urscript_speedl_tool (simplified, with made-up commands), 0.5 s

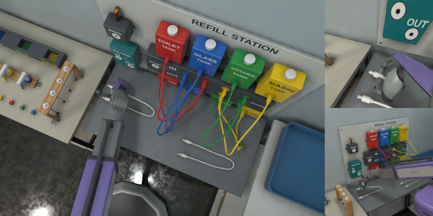R -242 1221 415, -49 86 11, 43 13 89, 0, tips 16 37 104, 21 59 104, 7 32 74, -8 28 67, -17 30 58. Base. Camera 2017, -1 97 25, 100 1 0

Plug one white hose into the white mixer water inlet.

speedl(in_tool([0.028, 0.010, -0.133, -0.40, 0.08, 0.91]), a=5)
rq_move(255)
set_thumb([0.005, 0.016, -0.018])
set_index([0.005, -0.013, -0.015])
set_middle([0.000, 0.003, -0.005])
set_ring([0.000, -0.001, -0.002])
set_little([0.000, 0.000, 0.000])
set_base([0.000, 0.000, 0.000])
